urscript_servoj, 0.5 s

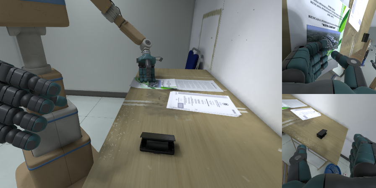R joints 14 9 87 65 -64 6, 594 -76 195, 48 76 -43, 87 -37 32, 156, tips 0 -96 181, 43 93 184, 14 93 184, -14 93 184, -43 93 184. L joints -30 55 66 130 -53 69, 224 583 31, 55 -43 -72, 57 -44 69, 11, tips 0 21 180, 43 -16 183, 14 -16 183, -14 -16 183, -43 -16 183. Torso joints 625. Camera 935 -125 345, -68 62 -39, 67 74 1
servoj([0.2371, 0.1655, 1.5204, 1.1283, -1.1090, 0.1035]) # right
rq_move(0) # right
set_thumb([0.000, -0.096, 0.181]) # right
set_index([0.043, 0.093, 0.184]) # right
set_middle([0.014, 0.093, 0.184]) # right
set_ring([-0.014, 0.093, 0.184]) # right
set_little([-0.043, 0.093, 0.184]) # right
servoj([-0.5277, 0.9585, 1.1483, 2.2606, -0.9225, 1.1973]) # left
rq_move(238) # left
set_thumb([0.000, 0.021, 0.180]) # left
set_index([0.043, -0.016, 0.183]) # left
set_middle([0.014, -0.016, 0.183]) # left
set_ring([-0.014, -0.016, 0.183]) # left
set_little([-0.043, -0.016, 0.183]) # left
set_torso([0.625])

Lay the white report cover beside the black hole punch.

servoj([0.2386, 0.1637, 1.5199, 1.1244, -1.1090, 0.1051]) # right
servoj([-0.6740, 0.9361, 1.3015, 2.2969, -0.8378, 1.1577]) # left
rq_move(231) # left
set_index([0.043, -0.020, 0.184]) # left
set_middle([0.014, -0.020, 0.184]) # left
set_ring([-0.014, -0.020, 0.184]) # left
set_little([-0.043, -0.022, 0.186]) # left
